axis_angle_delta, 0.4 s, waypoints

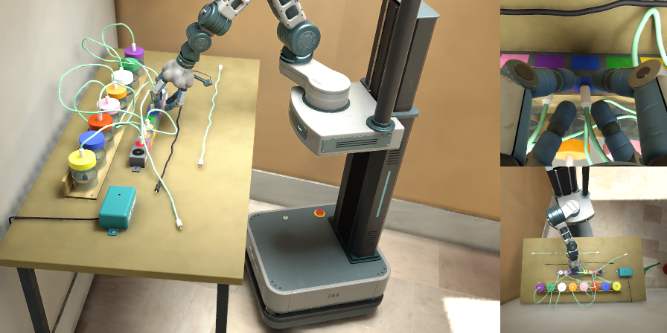R 574 -136 84, 42 -12 -90, 80 52 30, 29, tips 0 -24 157, 24 0 158, 0 24 157, -24 0 157. Base. Camera 734 1453 1049, -23 -76 -61, -97 24 6

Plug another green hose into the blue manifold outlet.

position: 3.0 -0.6 -1.3; rotation: 0.30 0.95 0.02 4.6; gripper: 3.0; thumb: 0.0 0.0 0.0; index: 0.0 0.0 0.0; middle: 0.0 0.0 0.0; ring: 0.0 0.0 0.0
base: 0.0 0.0 0.0
